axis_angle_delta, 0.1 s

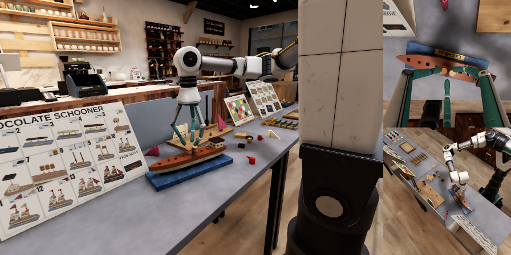R 455 -126 120, 0 0 -100, -50 -87 0, 33, tips 0 -23 199, 20 12 199, -20 12 199. Base. Camera -15 354 386, 66 -69 -30, -73 -68 -3

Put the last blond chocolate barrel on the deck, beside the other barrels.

position: -0.5 -5.0 2.0; rotation: 0.02 0.01 -1.00 4.6; thumb: 0.0 0.0 0.0; index: -0.1 0.0 0.0; middle: 0.0 -0.1 0.0
base: 0.0 0.0 0.0
